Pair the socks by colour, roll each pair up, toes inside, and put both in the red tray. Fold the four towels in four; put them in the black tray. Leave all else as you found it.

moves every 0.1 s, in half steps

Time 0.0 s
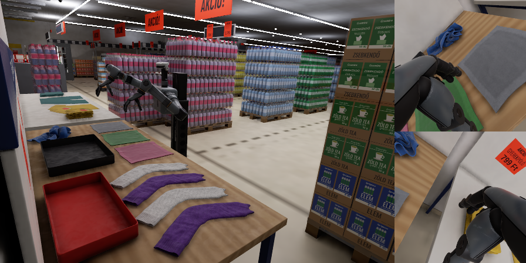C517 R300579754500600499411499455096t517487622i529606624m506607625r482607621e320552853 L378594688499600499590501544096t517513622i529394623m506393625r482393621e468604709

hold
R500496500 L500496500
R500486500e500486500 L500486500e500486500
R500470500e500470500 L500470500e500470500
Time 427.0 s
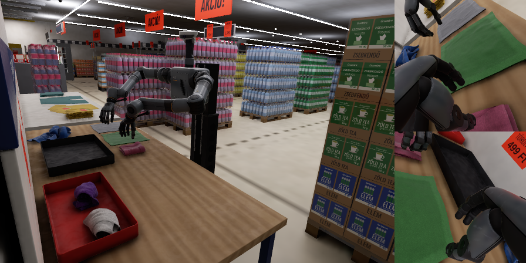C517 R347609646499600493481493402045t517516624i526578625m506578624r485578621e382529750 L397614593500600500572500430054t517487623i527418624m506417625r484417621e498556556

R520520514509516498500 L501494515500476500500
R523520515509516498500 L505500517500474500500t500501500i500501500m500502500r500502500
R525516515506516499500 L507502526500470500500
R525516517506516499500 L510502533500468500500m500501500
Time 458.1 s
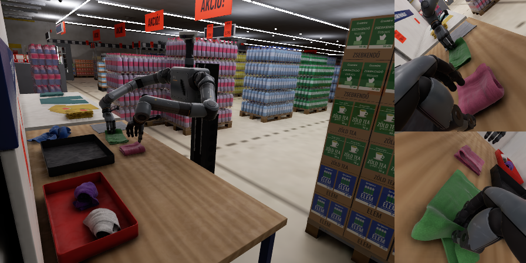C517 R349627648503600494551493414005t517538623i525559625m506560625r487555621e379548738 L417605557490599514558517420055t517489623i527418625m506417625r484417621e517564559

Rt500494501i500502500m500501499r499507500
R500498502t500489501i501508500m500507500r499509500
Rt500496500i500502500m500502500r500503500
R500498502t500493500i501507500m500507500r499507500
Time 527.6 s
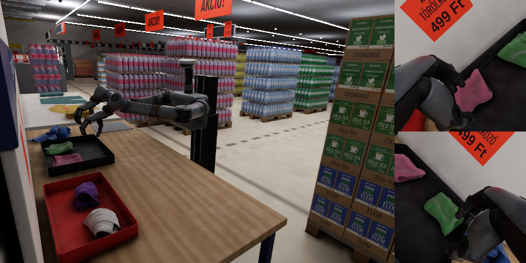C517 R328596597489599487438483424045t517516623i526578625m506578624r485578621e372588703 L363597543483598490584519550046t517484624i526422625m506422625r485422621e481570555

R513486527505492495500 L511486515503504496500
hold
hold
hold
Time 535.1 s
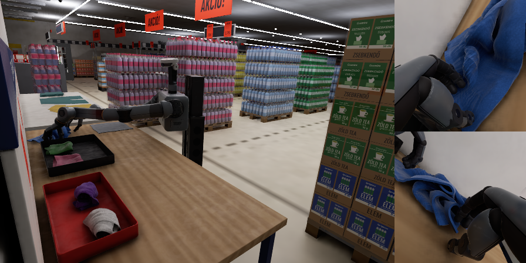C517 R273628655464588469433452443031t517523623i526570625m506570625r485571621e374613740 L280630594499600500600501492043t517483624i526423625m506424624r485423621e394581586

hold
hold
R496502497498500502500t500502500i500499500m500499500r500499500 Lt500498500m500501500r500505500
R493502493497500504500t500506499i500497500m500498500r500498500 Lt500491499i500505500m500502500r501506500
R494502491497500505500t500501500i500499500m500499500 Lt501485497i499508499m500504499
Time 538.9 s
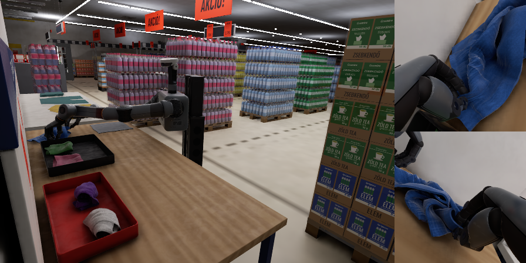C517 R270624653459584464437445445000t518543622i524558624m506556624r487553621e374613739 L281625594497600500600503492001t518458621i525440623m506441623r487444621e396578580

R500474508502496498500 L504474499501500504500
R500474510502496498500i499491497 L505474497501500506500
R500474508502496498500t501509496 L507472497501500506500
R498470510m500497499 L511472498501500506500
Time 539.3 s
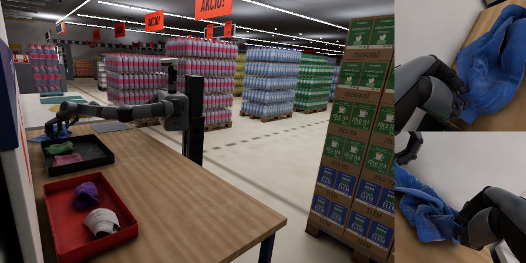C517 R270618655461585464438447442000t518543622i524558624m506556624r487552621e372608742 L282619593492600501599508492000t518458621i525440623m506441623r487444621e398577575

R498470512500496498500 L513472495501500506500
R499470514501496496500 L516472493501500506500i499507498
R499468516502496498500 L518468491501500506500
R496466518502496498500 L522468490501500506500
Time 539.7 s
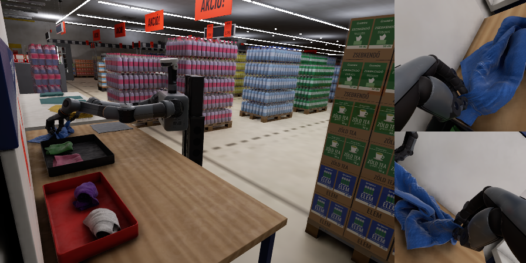C517 R270612658463586464439449440000t518543622i524557624m506556624r487552621e371603744 L285612592487599501599513492000t518458621i525441624m506441623r487444621e403576567

R496466518500496498500 L525468489501500506500t501494498m500502500e526488463
R496464520500494500500 L525468489503500507500e528484463
R498466522502494498500 L527466487502500509500e532490462
R498466522502494498500 L527468489500502508500t501493498m500502499
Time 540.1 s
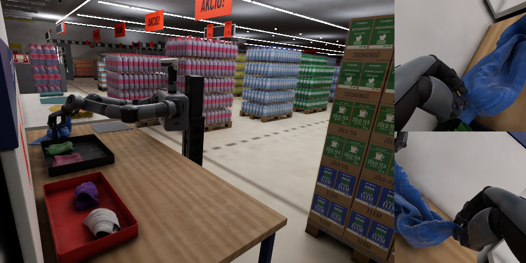C517 R269604662466586463441450437000t518543622i524557624m506556624r487552621e370597746 L290605589481598502598519493000t518458621i525441624m506442624r487444621e409574559

R498478512 L518478493r500501500
R499494504
Li499508498
hold
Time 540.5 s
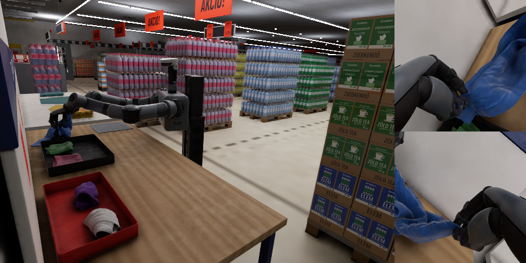C517 R269602664466587463442450436000t518543622i524557624m506556624r487552621e369595747 L292602589479598502598521492000t518458621i525440624m506442624r487445621e411573556

Lm500503499
Lt501492497
R502498500 Lr500501500
Li499508497
hold
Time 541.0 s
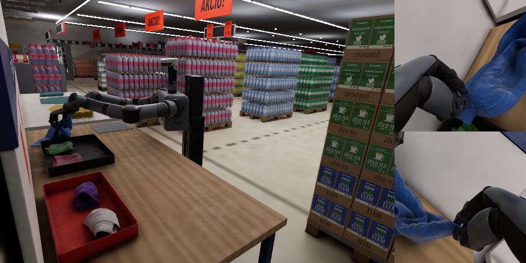C517 R269601664466587463442450436000t518543622i524557624m506556624r487552621e370595747 L292602589479598502598521492000t518458621i525441624m506442623r487446621e411573557

hold
R500496500 L500498498
R500488500e500488502 L500490500e500492500
R500478500e500476502 L500478500e500480500
R502468500e502466502 L502468500e500468500
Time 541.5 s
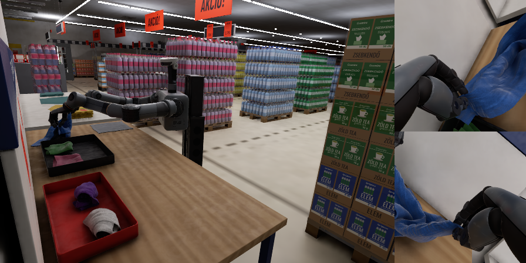C517 R269599664466587463442450436000t518543622i524557624m506556624r487552621e369593747 L292600588480598502598521492000t518458621i525441624m506442624r487446621e411571557

R502460500e502460502 L502460500e500460500
R502452500e500458500 L502452500e500458500
R500450500e498456500 L500448500e500456500
R500456500e500460500 L500456500e500458500
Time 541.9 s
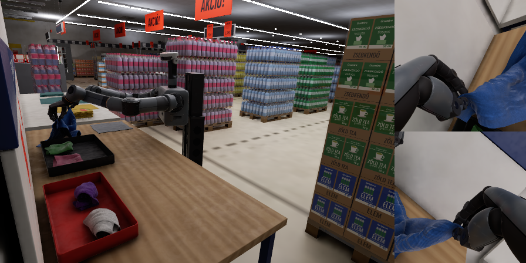C517 R269589664466587463442450436000t518543622i524557624m506556624r487552621e369584747 L292590589479598502597521492000t518458621i525441624m506442624r487446621e411562557

R500460500e500462500 L500460498e500462500
R500464500e500464500 L500464500e500464500
R500464500e502464500 L500464500e500464500
R502462500e502462500 L502462500e500462500
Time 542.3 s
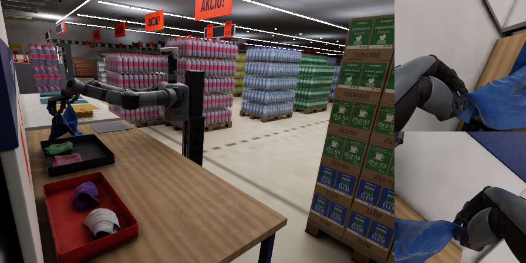C517 R269581664466587463442450436000t518543622i524557624m506556624r487552621e369575747 L292582588480598502598521492000t518458621i525441624m506442623r487446621e411554557

R502458500e502458500 L502458500e500458498
R500456500e500456500 L502456500e500456500
R500456500e500456500 L500456500e500456500
R500456500e502456502 L500458500e498458502
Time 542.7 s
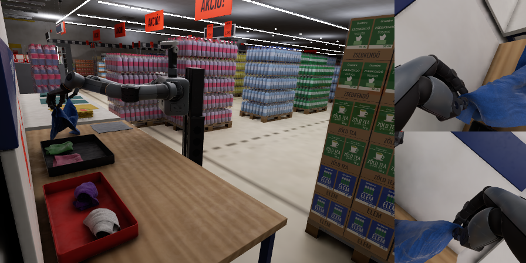C517 R269571664466587463442450436000t518543622i524557624m506556624r487552621e369566747 L292572588479598502598521492000t518458621i525441624m506442624r487446621e411544557

R500458500e500458502 L500458500e500458500
R502464500e500466500 L500464500e500464500
R502466500e502468500 L500464500e500466500
R500464500e500464500 L500464500e500464500
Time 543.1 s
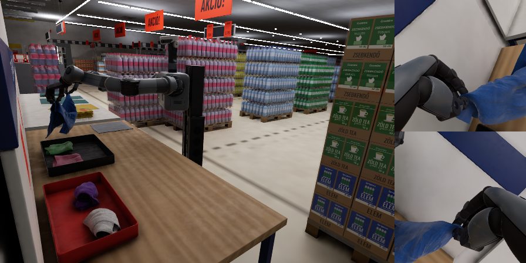C517 R269563664466587463442450436000t518543622i524557624m506556624r487552621e369558747 L292564589479598502598521492000t518458621i525441624m506442624r487446621e411536557

R500464500e500464500 L502464500e500464498
R500464500e500464500 L502464498e500464498
R502464500e502464500 L500464500e500466500
R502462500e502462500 L500462500e500462500
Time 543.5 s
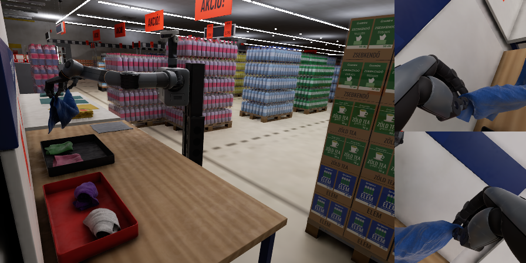C517 R269555664466587463442450436000t518543622i524557624m506556624r487552621e369550747 L292556588479598502598521492000t518458621i525441624m506442623r487446621e411528557

R500464500e502462500 L502464500e500460498
R500472500e502466500 L502472500e502466498
R500484500e502480500 L500484500e500480500
R500494500e500492500
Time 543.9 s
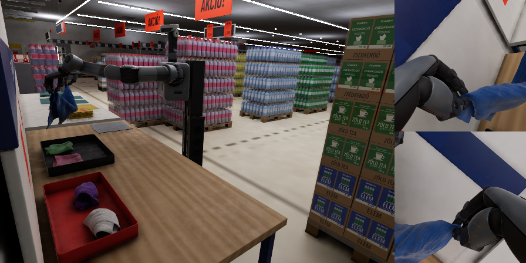C517 R269549664466587463442450436000t518543622i524557624m506556624r487552621e369543747 L292550589479598502598521492000t518458621i525441624m506442623r487446621e411521557

hold
hold
hold
hold
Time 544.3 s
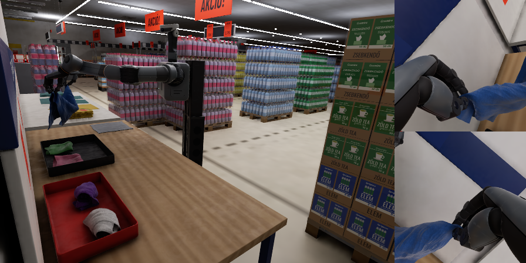C517 R269549664467587463442450436000t518543622i524557624m506556624r487552621e369543747 L292550588480598502598521492000t518458621i525441624m506442623r487446621e411521557

hold
hold
hold
hold
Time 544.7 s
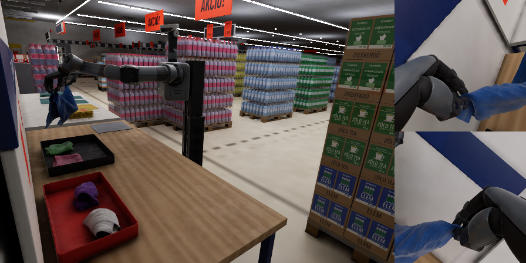C517 R269549664466587463442450436000t518543622i524557624m506556624r487552621e369543747 L292550588479598502598521492000t518458621i525441624m506442623r487446621e411521557

hold
hold
hold
R506484509500502500500 L513484499500496502500
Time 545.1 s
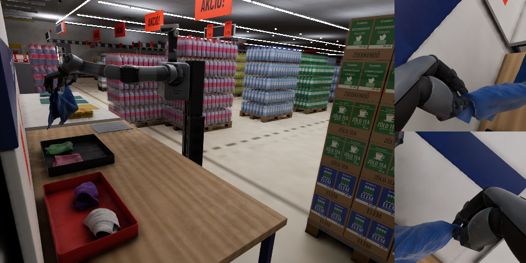C517 R269549664466587463442450436000t518543622i524557624m506556624r487552621e369543747 L292550588479598502598521492000t518458621i525441624m506442623r487446621e411521557

R512470521500504500500 L524470495501494506500
R515464526500504500500 L530462494501494506500
R515464526500504498500 L532462494501496506500
R513466525502504498500 L528464494501496506500
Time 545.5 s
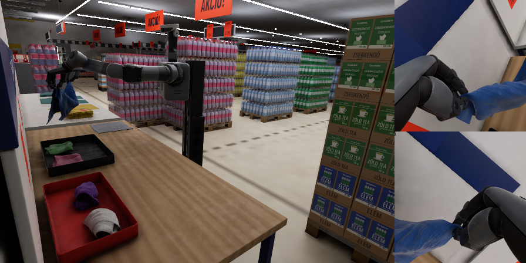C517 R272542669466587464440451437000t518543622i524557624m506556624r487552621e371540751 L298543587475597501597525496000t518458621i525441624m506442624r487446621e416519552

R511468525502504498500 L526468493501494506500
R511468525 L526466493499494506500
R511466525500504498500 L528464494499496504500
R513464525 L527462495501496504500
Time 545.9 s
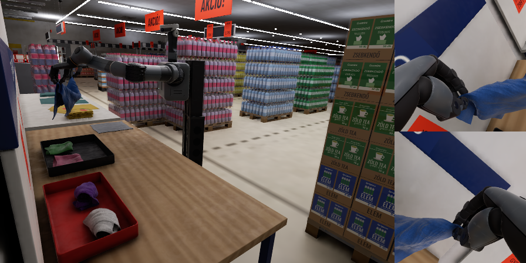C517 R274535675466588466437452439000t518543622i524557624m506556624r487552621e373536755 L303535586471596500596529500000t517458621i525441624m506442624r487446621e422518548

R513464525502504498500 L527464495501494506500
R513466525 L528466494501494506500
R512468521500502500500 L526468493499496506500
R507480514500502500500 L515480495
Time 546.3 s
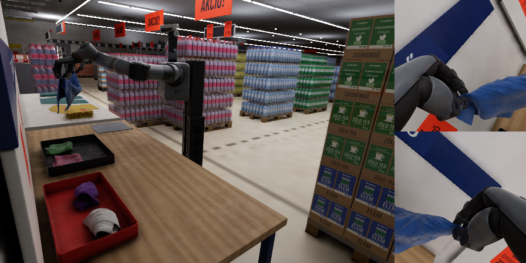C517 R277528680465588468436453440000t518543622i524557624m506556624r487552621e375533759 L309528584466594498594534504000t517458621i525441624m506442624r487446621e427516545

Lm500503499e507488497
L500500500
hold
hold
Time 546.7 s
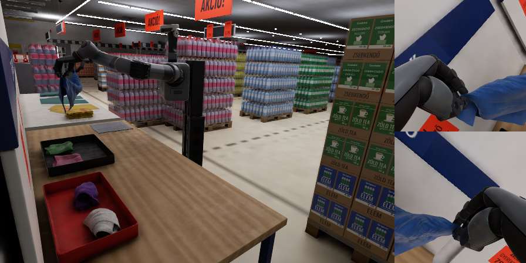C517 R277527680465588468435453440000t518543622i524557624m506556624r487552621e375533759 L310527584466594498594534504000t517458621i525441624m506443624r487446621e427514544

hold
hold
hold
hold
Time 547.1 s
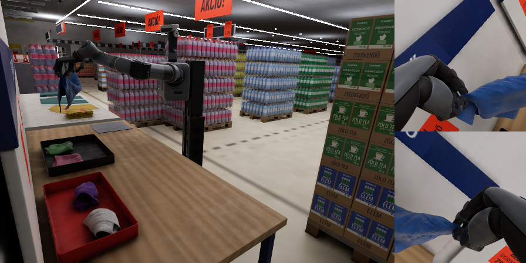C517 R277527680465588468435453440000t518543622i524557624m506556624r487552621e375533759 L310527584466594498594534504000t517458621i525441624m506443624r487446621e427514544

hold
hold
hold
hold
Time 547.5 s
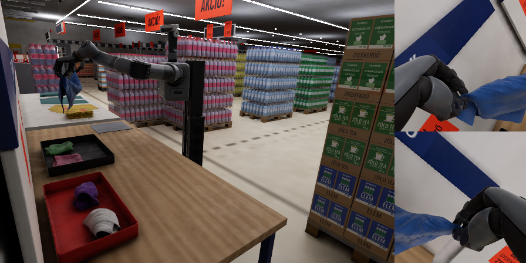C517 R277527680465588468435453440000t518543622i524557624m506556624r487552621e375533759 L310527584466594498594534504000t517458621i525441624m506443624r487446621e427514544

hold
hold
hold
hold
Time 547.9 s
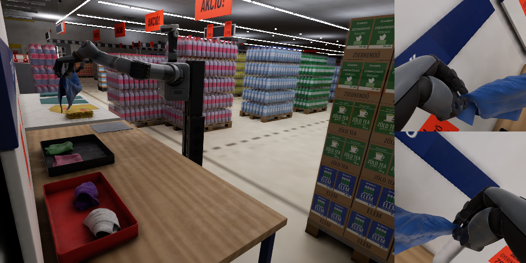C517 R277527680465588468435453440000t518543622i524557624m506556624r487552621e375533759 L310527584466594498594534504000t517458621i525441624m506443624r487446621e427514544

hold
hold
hold
hold
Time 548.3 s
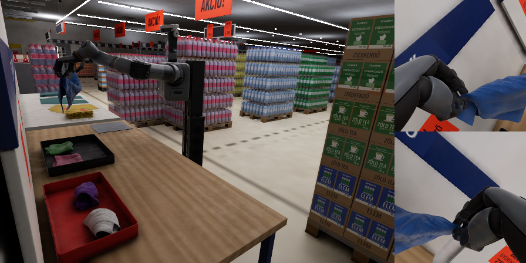C517 R277527680465588468435453440000t518543622i524557624m506556624r487552621e375533759 L310527584466594498594534504000t517458621i525441624m506443624r487446621e427514544

hold
hold
hold
hold
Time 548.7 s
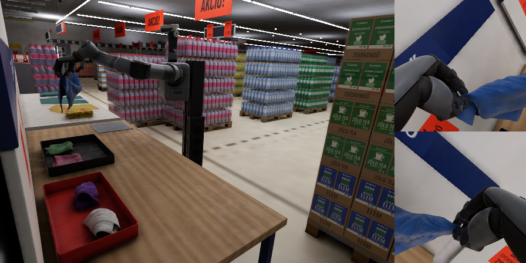C517 R277527680465588468435453440000t518543622i524557624m506556624r487552621e375533759 L310527584466594498594534504000t517458621i525441624m506443624r487446621e427514544

hold
hold
hold
hold
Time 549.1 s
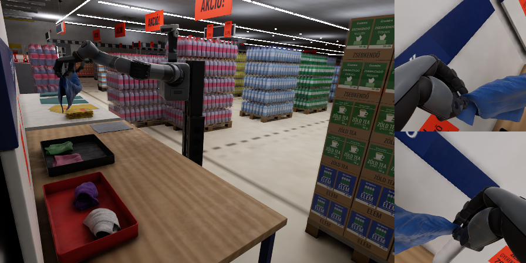C517 R277527680465588468435453440000t518543622i524557624m506556624r487552621e375533759 L310527584466594498594534504000t517458621i525441624m506443624r487446621e427514544

hold
hold
hold
hold
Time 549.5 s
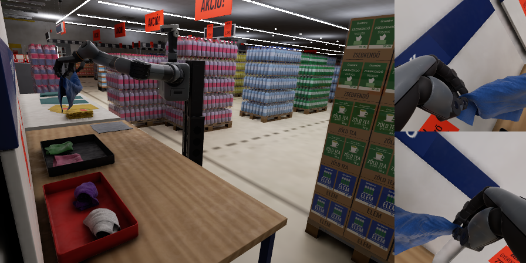C517 R277527680465588468435453440000t518543622i524557624m506556624r487552621e375533759 L310527584466594498594534504000t517458621i525441624m506443624r487446621e427514544

hold
hold
hold
hold
